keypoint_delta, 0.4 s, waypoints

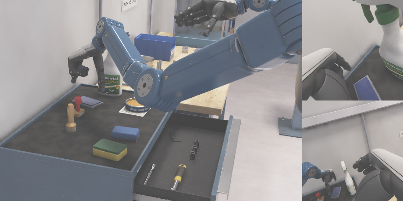R 183 330 1707, -69 58 -43, -64 -20 75, 136, tips 21 -15 175, 30 148 177, 6 149 178, -18 150 173, -40 147 146. L -228 581 1658, 0 100 1, 84 1 -55, 88, tips 21 8 176, 21 -141 178, 9 -62 106, -14 -57 94, -30 -56 85. Camera 1631, 2 36 93, 100 -5 0

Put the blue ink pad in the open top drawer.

R500500500 L500578499499501500499501500t500500500i500500500m500500500r500500500l500500500
